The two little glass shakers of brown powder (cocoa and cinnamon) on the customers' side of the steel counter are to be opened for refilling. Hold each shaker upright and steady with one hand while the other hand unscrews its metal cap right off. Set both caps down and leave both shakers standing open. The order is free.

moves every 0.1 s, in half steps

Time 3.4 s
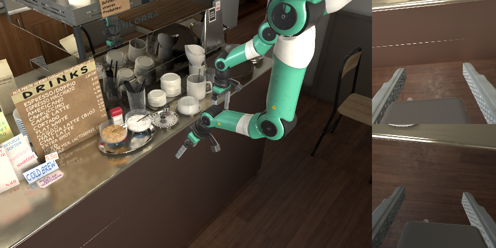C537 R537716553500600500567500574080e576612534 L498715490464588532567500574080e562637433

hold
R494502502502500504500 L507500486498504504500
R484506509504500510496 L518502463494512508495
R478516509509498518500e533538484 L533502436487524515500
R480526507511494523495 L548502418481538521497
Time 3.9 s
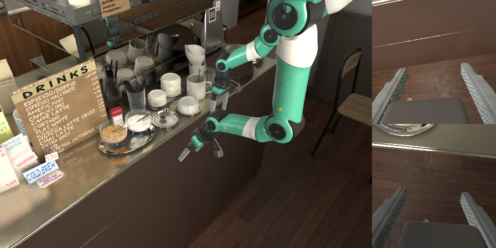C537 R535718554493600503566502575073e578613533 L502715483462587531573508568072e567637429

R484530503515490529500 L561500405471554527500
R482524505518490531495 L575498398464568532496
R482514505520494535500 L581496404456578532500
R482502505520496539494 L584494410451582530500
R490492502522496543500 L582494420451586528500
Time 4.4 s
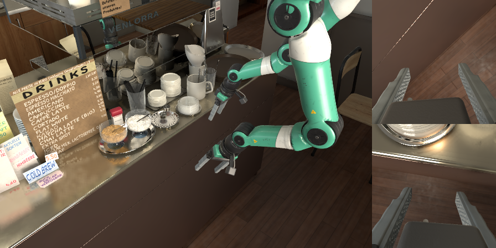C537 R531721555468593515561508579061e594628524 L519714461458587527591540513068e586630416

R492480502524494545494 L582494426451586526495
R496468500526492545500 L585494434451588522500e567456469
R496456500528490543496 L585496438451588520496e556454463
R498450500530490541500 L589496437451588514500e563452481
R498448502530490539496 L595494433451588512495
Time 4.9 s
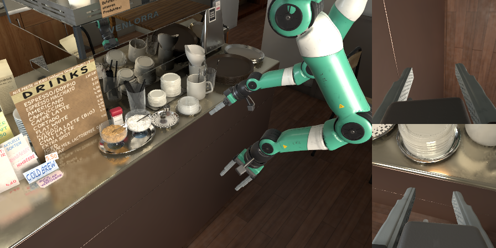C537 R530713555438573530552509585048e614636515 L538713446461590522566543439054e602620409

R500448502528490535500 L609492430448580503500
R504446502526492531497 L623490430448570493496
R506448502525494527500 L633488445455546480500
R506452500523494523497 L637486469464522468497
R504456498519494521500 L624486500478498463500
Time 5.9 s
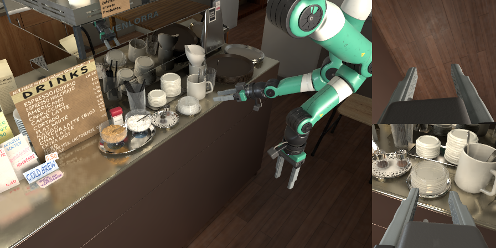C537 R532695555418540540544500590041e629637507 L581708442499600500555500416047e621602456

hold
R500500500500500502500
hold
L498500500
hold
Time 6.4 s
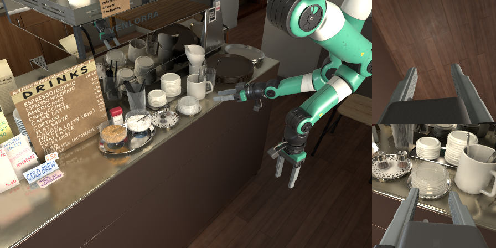C537 R532695555417539541544500590041e629637507 L581708442500600500555500417047e621602457

hold
B502504501
B508514505
B517527510
B525540515
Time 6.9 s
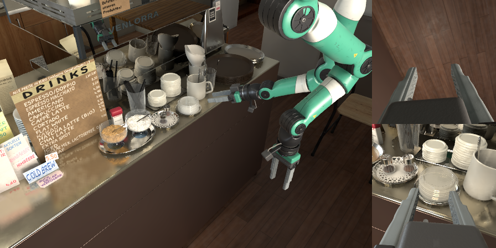C537 R523695552416539539542500591041e623637506 L574708440500600500557500418047e615602456

B530549517
B531553518
B531552518
B527546517
B522535513
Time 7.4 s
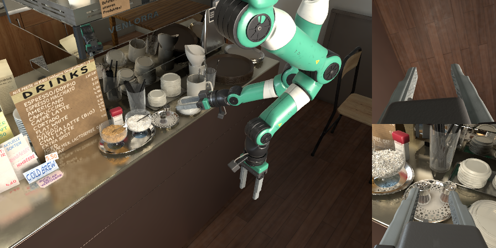C537 R490695538414539534537500593041e593637499 L548708429500600500562500421047e588602448

B513522508
hold
hold
hold
hold
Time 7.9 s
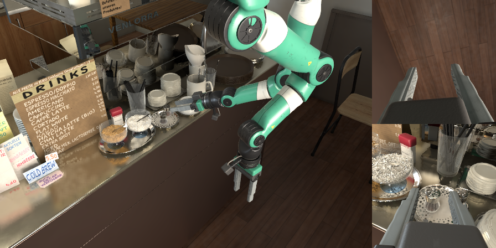C537 R486695536414539533536500593041e587637497 L545708428500600500562500422047e582602446

hold
hold
R500502500 L500502500
R500514500e500514500 L500514500e500514500
R500530500e500532500 L500530500e500532500
R500548500e500548500 L500548500e500548500
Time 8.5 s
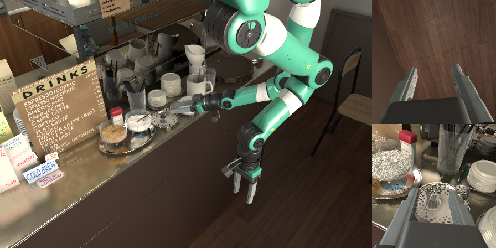C537 R486698536414539533536500593041e586639497 L545711428500600500562500422047e582604446

R500556500e498552500 L500556500e498554500
R500556500e496552502 L500556500e498554500
R500546500e502550500 L500546500e502548500
R500528500e504536498 L500528500e502530502
hold
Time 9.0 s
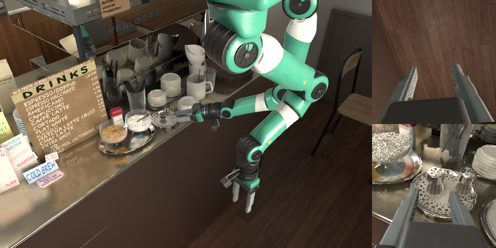C537 R486708536414539533536500593041e586651497 L545721428500600500562500422047e582615446

hold
hold
hold
R484508509
R467516516
R451522522
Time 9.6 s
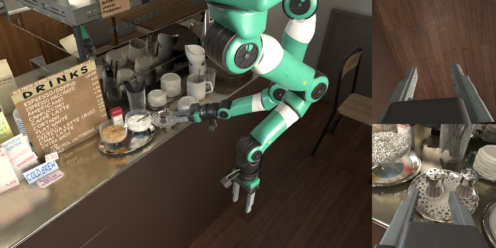C537 R483710537414539533536500593041e583651498 L545721428500600500562500422047e582616446

R449526521
R457524518
R465520514
R474516509
R480512507
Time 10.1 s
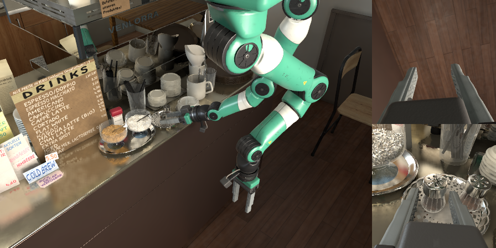C537 R473715541414538533536500593041e569649504 L545721428500600500562500422047e582616446

hold
hold
hold
R500502500500502500460
hold
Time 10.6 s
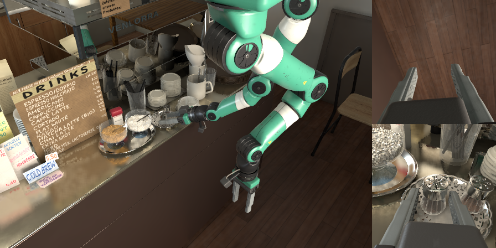C537 R472715541414539534536500593037e566648505 L545721428500600500562500422047e582616446

R500500500
hold
R500498500
R500488500
R500474500
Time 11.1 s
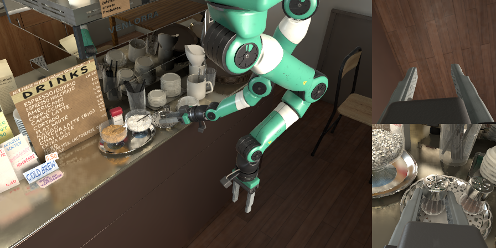C537 R472714541414539534537500593030e566648505 L545721428500600500562500422047e582616446

R502462500
R500458500
R500470500
R500484500
hold
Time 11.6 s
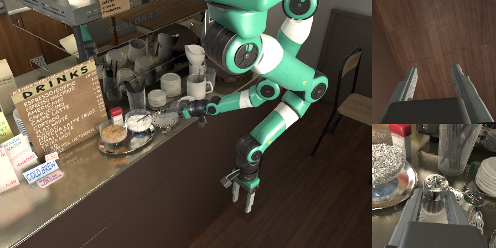C537 R473708541414539534537500593030e573650502 L545721428500600500562500422047e582616446

hold
hold
R521498487500498500500
R545496470500496500500
R563496441500490500500
R562496415500484500500
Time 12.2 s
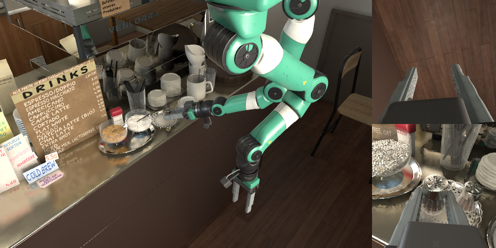C537 R479707537414539532535500594030e581651499 L545721428500600500562500422047e582616446

R540498382500472502500
R523500355500464502500
R514504339500456502500
R524506335500454500500
R542510336500452500500
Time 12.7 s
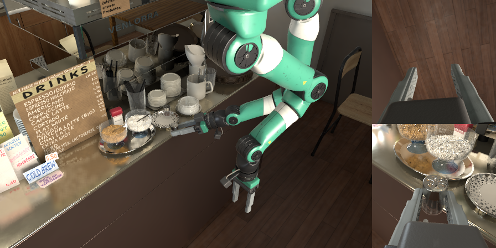C537 R486708507408539509509499600030e594650497 L545721428500600500562500422047e582616447

R558514339500452500500
R574520346498450500500
R583526352498450500500
R589538357498448500500
R589548361500446500500
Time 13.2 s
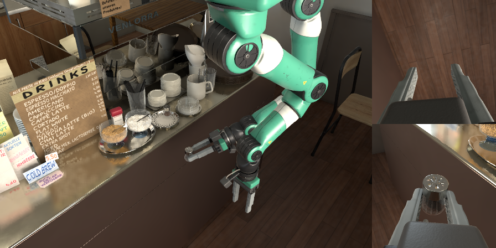C537 R502712475411539475473500596030e602649502 L545721428500600500562500422047e582616447

R587560363500446500500
R585568366500446500500
R588568369500446500500
R596564373500444498500
R600550383500446498500
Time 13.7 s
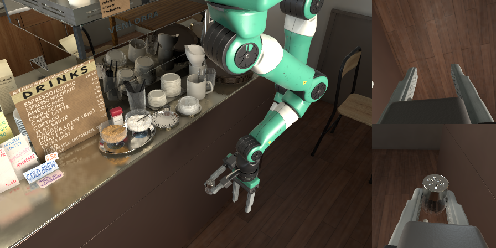C537 R521726446428538443438499578030e590651502 L545721428500600500562500422047e582616447

R601538397500448498500
R594522415500454498500
R585514434500462498500
R566506453500472500500
R550504467500478500500
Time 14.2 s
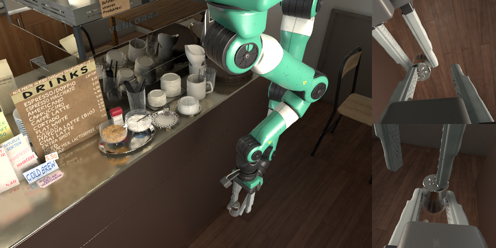C537 R541732429450539423416500554030e583651495 L545721428500600500562500422047e582616447

R527502481
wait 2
R500500500
hold
L500502500
L502512500
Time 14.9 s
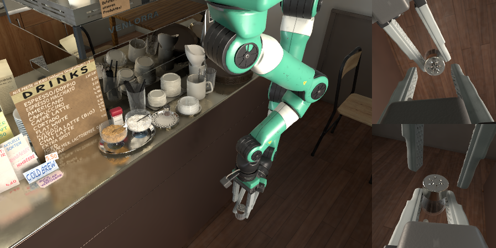C537 R544732426454539420413500550030e583651494 L545721428500600500562500422047e582616446

L504522502
L504526502
L502522502
L500514500
hold
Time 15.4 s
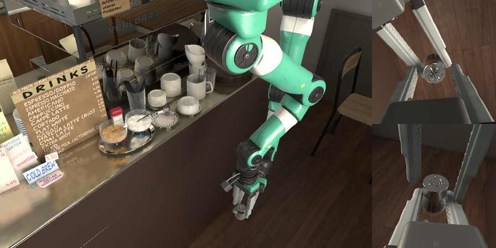C537 R544732426454539420413500550030e583651494 L545726428500600500562500422047e581618446

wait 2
L500500500500500500460
L500500500500500500460
L500500500500500500460
hold
L500500500500500500467
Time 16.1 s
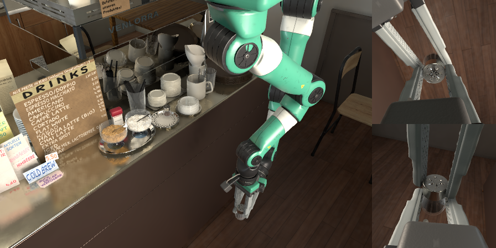C537 R544732426454539420413500550030e583651494 L545726428500600500562500422031e581618445

hold
L500500500500496500500
L500500500500490500500
L500500500500480500500
L498500500500470500500
L498498502500456500500
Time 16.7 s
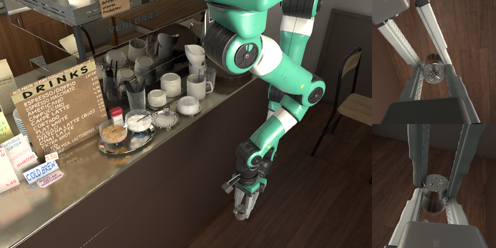C537 R544732426455539420413499549030e582651494 L545726428500600500569500428030e581618446

L498498502500440500500
L498498502502418502500
L500498502502396502500
L500498500500380500500
L500498502500376500500
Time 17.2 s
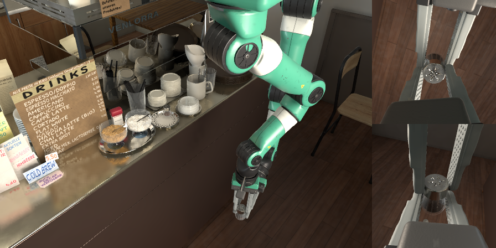C537 R544732426454539420413499549030e583651494 L545726428500600500599500484030e581618446

L500498502500374500500
L500498500500376500500
L500498500502374500500
L500498500502376500500
L500498500500374500500
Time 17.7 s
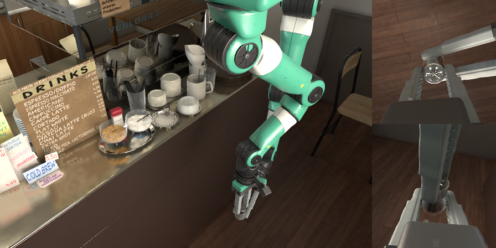C537 R544732426454539420413499549030e583651494 L545726428500600500576500566030e581618446

L500498502500374500500
L500498502500374500500
L502498500500376500500
L500498500500376500500
L500498500500376500500
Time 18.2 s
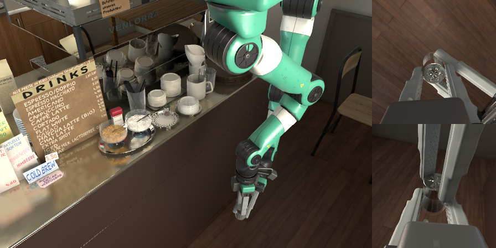C537 R544732426454539420413499549030e583651494 L545726428500600500479500598030e580618446

L500498500500374500500
L500498500500374502500
L500498500500374502500
R500500500 L500498500500376500500
L500500500500376500500
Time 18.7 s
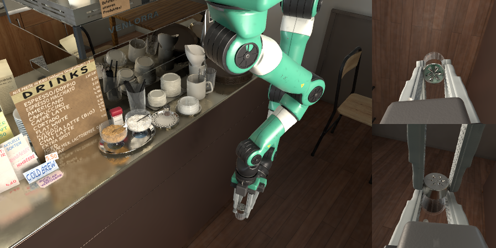C537 R544732426454539420413499549030e583651494 L545726428500600500407500538030e581618446

L500500500500374500500
L500500502500374502500
L500498500500374502500
L500498500500376500500
L500500500500376500500
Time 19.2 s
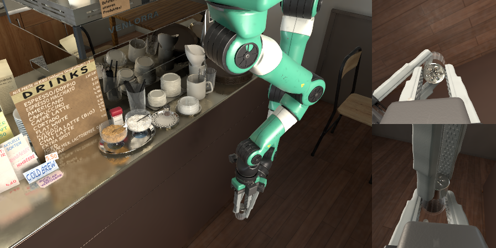C537 R544732426454539420413499549030e583651494 L545725428500600500412500453030e581618446

L500500500500374500500
L500500502500374500500
L500498500500374500500
L500498500500376500500
L500496500500398500500
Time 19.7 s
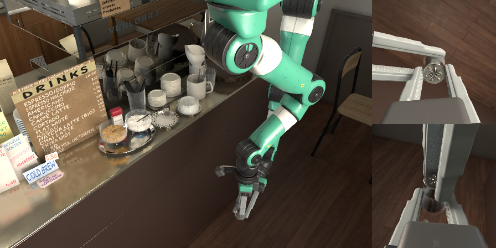C537 R544732426454539420413500550030e583651494 L545725428500600500499500400030e581618446

L500492500500440500500
L500492500
hold
hold
hold
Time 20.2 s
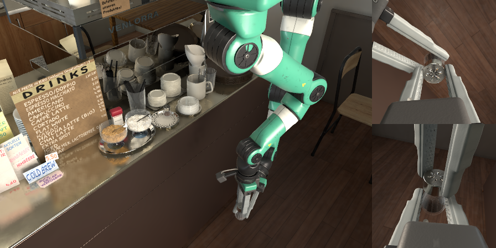C537 R544732426454539420413500550030e583651494 L545724428500600500525500403030e582617446

L500490500
R498500500 L498484498500502502500
R486500509500506500500 L489484489496512506500
R469498518500512500500 L477492477495524512500
R453496530500520500500 L458494466491540518500
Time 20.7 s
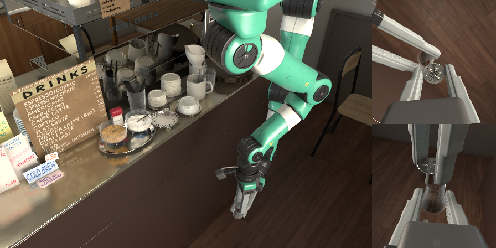C537 R541732428451539422415500553030e583651494 L543722425496600499516499401030e584616444

R442494539500524500500 L444494461489550523500
R432490551500530500500 L426492462487564527500
R425484562500534500500 L412490464486572531500
R422476574500538502500 L401486473484580533500
R420468582500542502500 L393482483482582533500
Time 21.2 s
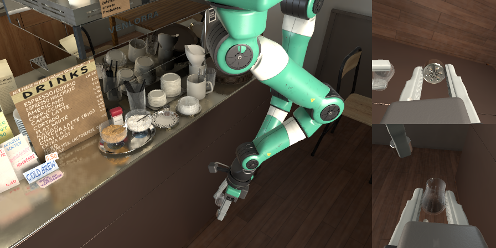C537 R526728441434539436430500572030e587651500 L524719418472596497465487407030e587618427

R422460590500542502500 L388480496478584531500
R428452592500542500500 L386478506476584531500
R435446595500540500500 L387476514471582529500
R439444595500540502500 L387474518469582530500e466538456
R437448597500540502500 L385470520465580528500e460542466
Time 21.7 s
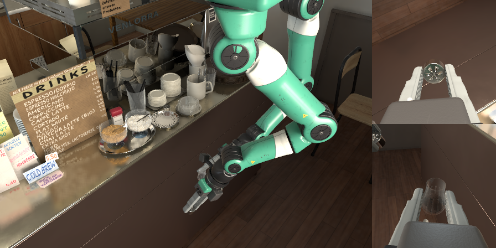C537 R511718461418539459455500590030e598649505 L499714420450587504423458451030e581626417

R435454597500540502500 L385468524461580526500e454544458
R431460600500540500500 L383466524457576526500e447546479
R431468604500538500500 L383466526453576526500e441548491
R431474604500538502500 L383466526451574526500e436548499
R433480607500536502500 L383468530449574525500
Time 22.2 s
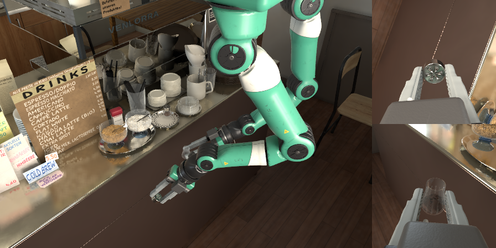C537 R497711480410539482481500598030e601649501 L475707425438578509423438512030e569636411

R437484609500536502500 L384472534447572523500
R446488613500536500500 L384476538447572523500
R454488618500536500500 L384482544445572521500
R466490622500536500500 L384486550445572519500
R476492623500536500500 L383494560445572517500
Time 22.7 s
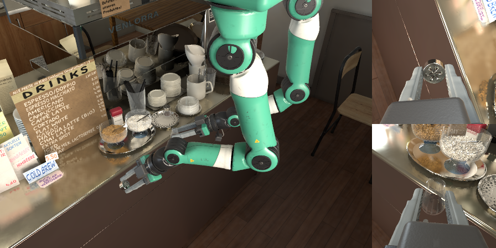C537 R485707508408539509510500599030e594650497 L446702435432572515463448577030e549647412

R488496627500534500500 L383502568445572513500
R496500626500534500500 L386512578446572509500
R496500624500532500500 L388520586448570505500
R482502611500526500500 L394530589454564498500
R463504594500520500500 L398536589457558490500
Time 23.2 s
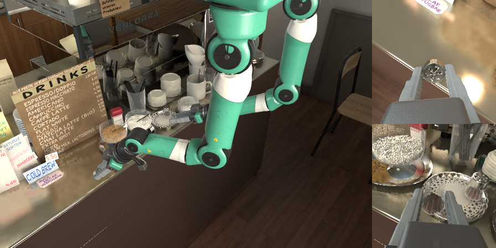C537 R483707533413539530533500594030e587651497 L421707454438576521513484598030e519651420

R449512567 L412542582463548480500
R446520543 L425544572467540472500
R457530522 L451540553472530465500
R471534511 L474534531478520463500
R484532505 L495522514482510467500
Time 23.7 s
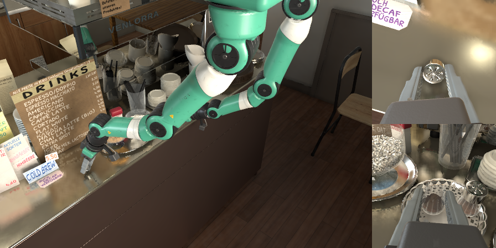C537 R473713541414538533536500593030e571649503 L407715467463591516537499593030e485637434

R492526500 L506514502489506475500
R496516500 L508506498493502484500
hold
hold
hold
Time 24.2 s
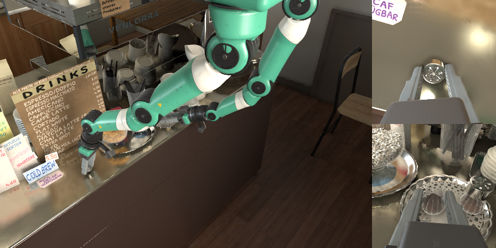C537 R472715542414539533536500593030e566648505 L408716467471595512538500592030e475629438

hold
hold
R502502500
R504502500
hold
hold
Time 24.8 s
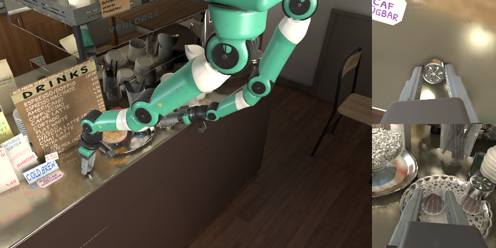C537 R472715542414538533536500593030e566648505 L408716467471595512538500592030e475629438

hold
R502502500500500498510 L502500500500500500516
hold
hold
L500500500
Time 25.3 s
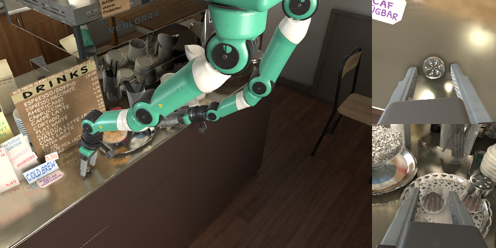C537 R473716541414539533536500593040e566648505 L408717467471595512538500592046e475629438

R498498500
R506496498 L496498502500500504500
R516490493 L492496502502500508500
R532484492 L492492504507500516500
R542478492 L492486502509500522500
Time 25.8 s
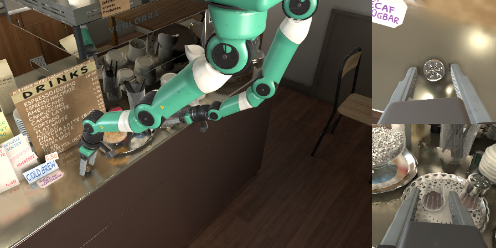C537 R475714541414539533536500593040e571650503 L407716467467593514538500592046e478631437

R550474503500506502500 L500474500511500527500
R553474515500512502500 L508462496514500531500
R547478528500516502500 L520454491514500533500
R540486536500516500500 L529448487514500531500
R530490539502514500500 L535450486511500525500
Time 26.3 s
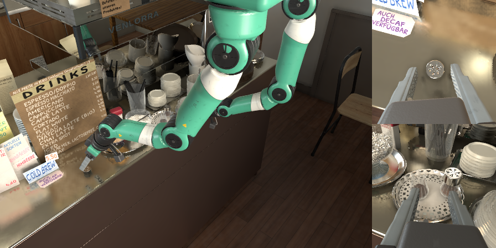C537 R486709544417539539543501590040e583651498 L410707466447582522538500592046e497645429

R520494535502510500500 L535458486509500520500
R511498525 L529470489505500514500
R505500516500504500500
hold
hold
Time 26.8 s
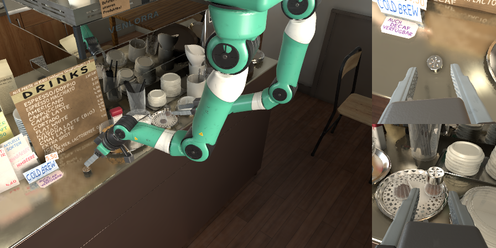C537 R489709549419539544547500588040e584651498 L415701464439575525539500592046e508649425

hold
R485506511
R469514520
R453520526 L500500500
R453524526
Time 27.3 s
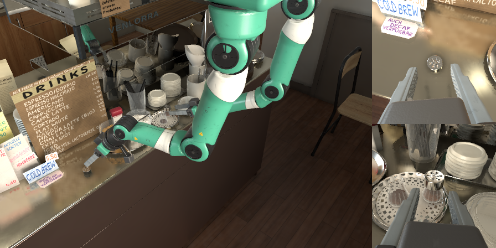C537 R483711552419539544547500588040e578651501 L415701464439575525539500592046e508649425

R459522522
R467520520
R477516513
R482512509
R490506504
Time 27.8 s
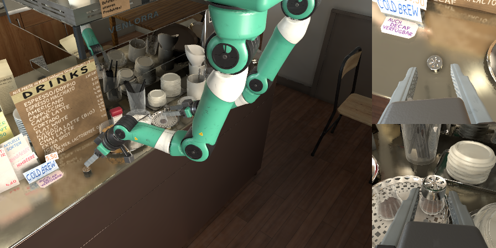C537 R477715556419539544547500588040e565648508 L415701464439575525539500592046e508649425

hold
hold
hold
R500500500500500500460
hold
hold
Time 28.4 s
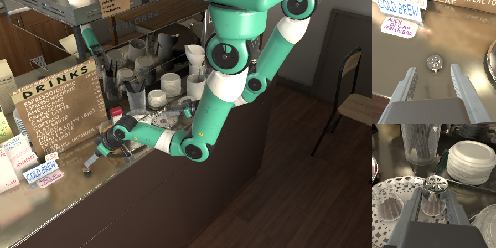C537 R476715556419539544547500588031e564647509 L415701464439575525539500592046e508649425

hold
R500494500
R500480500
R500468500
R502458500
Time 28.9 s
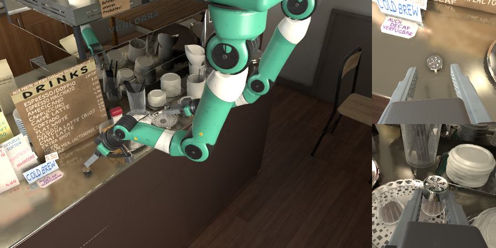C537 R476713556419539544547500588031e567648507 L415701464439575525539500592046e508649425

R502464500
R500476500
hold
hold
hold
